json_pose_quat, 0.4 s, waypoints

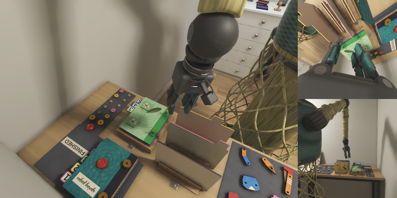R 609 -29 1019, 2 -16 -99, 95 -31 7, 36. Base. Camera 834 220 1375, -31 -62 -72, -91 42 3
{"arm": {"position": [0.609, -0.029, 1.019], "rotation": [0.071, 0.808, 0.583, -0.040], "gripper": 0.036}, "base": [0.000, 0.000, 0.000]}

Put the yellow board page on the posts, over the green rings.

{"arm": {"position": [0.564, -0.012, 1.036], "rotation": [0.111, 0.659, 0.741, -0.064]}}
